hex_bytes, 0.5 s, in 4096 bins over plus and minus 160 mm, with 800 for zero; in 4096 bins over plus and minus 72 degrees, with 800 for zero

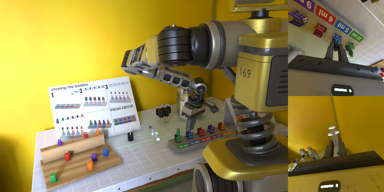R 536 248 1137, -11 2 99, 99 0 11, 15. L 190 461 908, -13 98 16, -75 1 -66, 15. Base. Camera 1293, -1 31 95, 100 4 0

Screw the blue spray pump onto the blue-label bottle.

800800800800800800FFF7FF807807964810E81EB1800800800
